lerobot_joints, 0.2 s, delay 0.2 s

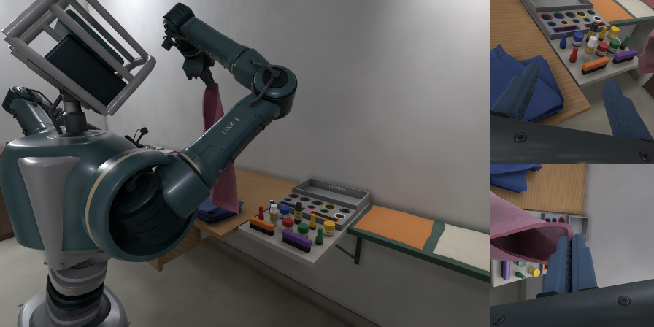R joints 122 13 -60 93 -99 98 -33, 418 37 1419, 69 33 -64, 58 27 77, 3. L joints 13 120 -36 134 73 15 -158, 418 289 1121, 76 -54 -36, -58 -81 0, 66. Torso joints 443. Base. Camera -134 -592 1403, 72 63 -29, 66 -75 -1
{"right_j1.pos": 122.4, "right_j2.pos": 13.5, "right_j3.pos": -59.8, "right_j4.pos": 93.4, "right_j5.pos": -98.8, "right_j6.pos": 98.1, "right_j7.pos": -32.6, "right_grip.pos": 3, "left_j1.pos": 13.2, "left_j2.pos": 120.1, "left_j3.pos": -36.5, "left_j4.pos": 134.5, "left_j5.pos": 73.5, "left_j6.pos": 15.0, "left_j7.pos": -158.0, "left_grip.pos": 60, "t1.pos": 442.8, "forward.pos": 0.0, "left.pos": 0.0, "turn_left.pos": 0.0}

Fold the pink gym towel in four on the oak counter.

{"right_j1.pos": 122.4, "right_j2.pos": 13.5, "right_j3.pos": -59.9, "right_j4.pos": 93.4, "right_j5.pos": -98.8, "right_j6.pos": 98.0, "right_j7.pos": -32.7, "right_grip.pos": 4, "left_j1.pos": 13.1, "left_j2.pos": 120.0, "left_j3.pos": -36.4, "left_j4.pos": 134.4, "left_j5.pos": 73.4, "left_j6.pos": 15.0, "left_j7.pos": -158.0, "left_grip.pos": 60, "t1.pos": 442.9, "forward.pos": -8.5, "left.pos": 62.4, "turn_left.pos": -0.1}
